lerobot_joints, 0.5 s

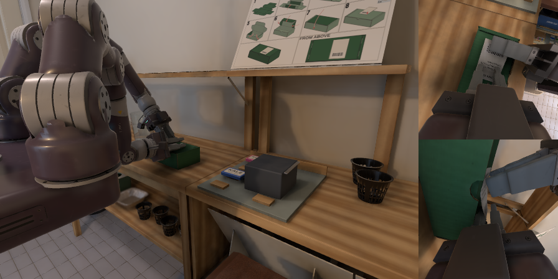R joints -50 34 66 66 57 -78 -129, 497 50 882, 99 -9 -8, 12 45 88, 13. L joints 8 30 37 77 54 49 -135, 501 114 878, 10 -61 -79, -99 -10 -5, 25. Torso joints 666. Base. Camera -79 -604 1134, 72 64 -27, 66 -75 -3
{"right_j1.pos": -50.1, "right_j2.pos": 34.4, "right_j3.pos": 65.9, "right_j4.pos": 66.2, "right_j5.pos": 57.0, "right_j6.pos": -77.7, "right_j7.pos": -128.5, "right_grip.pos": 14, "left_j1.pos": 8.1, "left_j2.pos": 29.9, "left_j3.pos": 37.5, "left_j4.pos": 77.3, "left_j5.pos": 53.9, "left_j6.pos": 49.5, "left_j7.pos": -134.9, "left_grip.pos": 27, "t1.pos": 665.6, "forward.pos": 0.0, "left.pos": 0.0, "turn_left.pos": 0.0}

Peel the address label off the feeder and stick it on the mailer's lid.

{"right_j1.pos": -49.2, "right_j2.pos": 31.3, "right_j3.pos": 66.3, "right_j4.pos": 69.1, "right_j5.pos": 57.3, "right_j6.pos": -75.3, "right_j7.pos": -128.7, "right_grip.pos": 15, "left_j1.pos": 8.0, "left_j2.pos": 30.3, "left_j3.pos": 37.8, "left_j4.pos": 77.1, "left_j5.pos": 54.2, "left_j6.pos": 48.6, "left_j7.pos": -135.4, "left_grip.pos": 27, "t1.pos": 664.9, "forward.pos": 0.0, "left.pos": 0.1, "turn_left.pos": 0.0}
